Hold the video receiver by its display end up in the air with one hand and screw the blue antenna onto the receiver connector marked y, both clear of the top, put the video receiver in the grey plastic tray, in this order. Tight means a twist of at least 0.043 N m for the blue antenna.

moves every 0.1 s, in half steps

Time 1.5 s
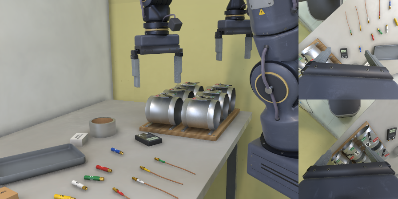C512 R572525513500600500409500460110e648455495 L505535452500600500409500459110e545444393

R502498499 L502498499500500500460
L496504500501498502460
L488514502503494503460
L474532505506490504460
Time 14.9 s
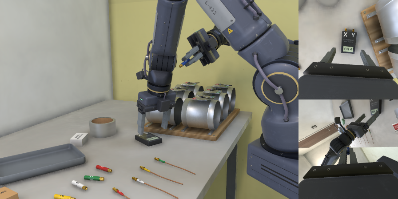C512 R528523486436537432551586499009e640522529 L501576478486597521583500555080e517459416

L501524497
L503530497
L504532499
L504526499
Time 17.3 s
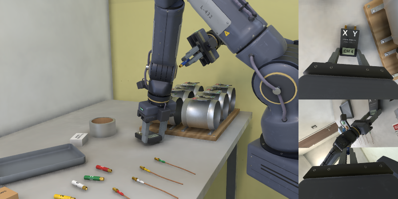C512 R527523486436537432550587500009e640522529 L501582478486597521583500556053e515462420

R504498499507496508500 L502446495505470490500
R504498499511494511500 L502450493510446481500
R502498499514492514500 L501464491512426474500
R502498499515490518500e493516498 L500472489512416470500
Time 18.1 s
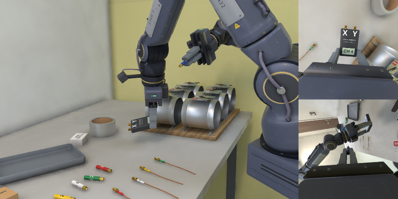C512 R527523486436537432527593526009e639526529 L501567475499597525487475596053e523454409

R502498499515492516500 L502474489504414464500
R502498499512492515500 L502474489501412463500
R504498499509494512500 L502474489499412462500
R504500499505496507500 L502474489497414463500
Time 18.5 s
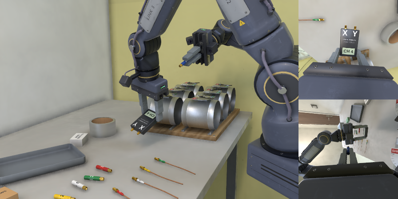C512 R528523486436537432515592536009e638527528 L501562472508595529426486566053e526452406

R504498499503498503500 L502474489494412462500
R502498499 L502474489492412460500
R502498499501500502500 L502474489491416459500
L502474489489416459500
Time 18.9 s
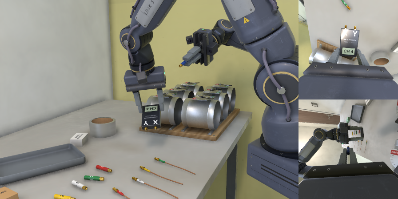C512 R527523486436537432513592537009e638528528 L501557470517593531401516505053e528451405

L502474489487416460500
R504498499 L502474489484416457500
L502474489481418456500
L502474489479418456500
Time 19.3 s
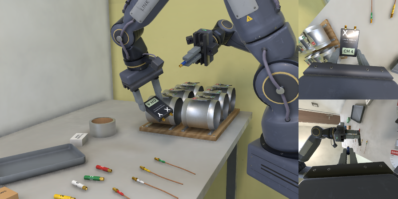C512 R528523486436537432513592537009e638528528 L501552468526591534427541446053e530450404

L502474489478416457500
L502474489478418457500
L502474489474418454500
L502474489472422455500
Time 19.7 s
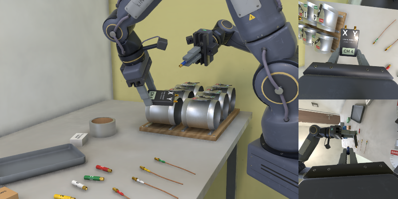C512 R528523486436537432513592537009e638528528 L500546465533587536488542410053e531449404

L502474489472422453500
L502472489469422452500
L503472490467424452500
L510472498470436460500
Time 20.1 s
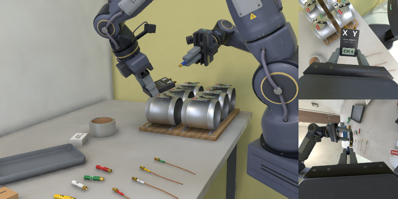C512 R527523486436537432513592537009e638528528 L500541463542582538551514415053e531449405

L518472508477450468500
L527474520487470482500
L531478525493488492500
L526484522
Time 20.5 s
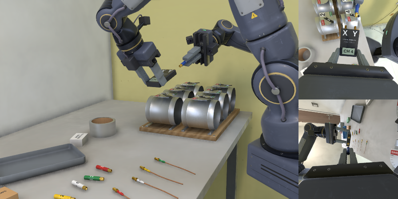C512 R528523486436537432513592537009e638528528 L505536467545580539571494430053e533448404

L516492513
L508496505502498499500
hold
hold
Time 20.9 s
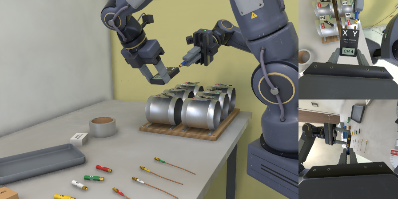C512 R528523486436537432513592537009e638528528 L507535469545580540572494431053e534448404

hold
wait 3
R501498497
R500500496
R498500494
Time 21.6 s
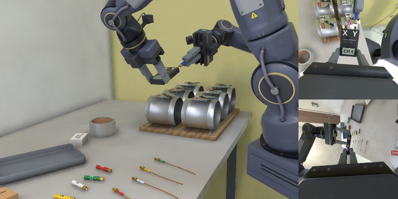C512 R527523486436537432513592537009e638528528 L507535469545580540572494431053e534448404

R498500494
R498502494
R498502494
R500500494
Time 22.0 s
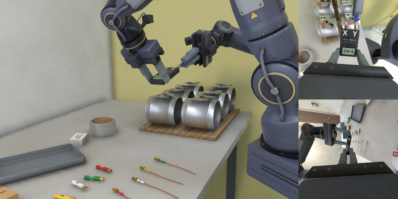C512 R526524485436537432513592537009e637528528 L507535469545580540572494431053e534448404

R500500496
R500500496
hold
R501498497
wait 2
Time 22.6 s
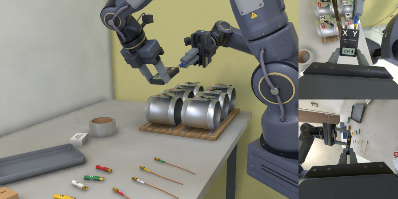C512 R526524484436537432513592537009e637528528 L507535469545580540572494430053e534448404

hold
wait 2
R501500497471518468500e500494500
R501500497442534436500
R502500499431540425500
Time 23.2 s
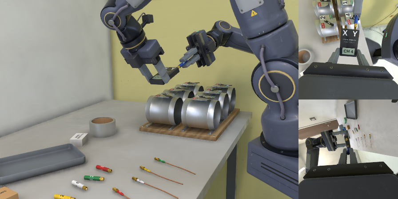C512 R525524484436537432545589507009e637526528 L507535469545580540572494431053e534447404

R504500499431542425500
R503498497431542423500
R501498497431540423500
R501498497431540423500 L502496499
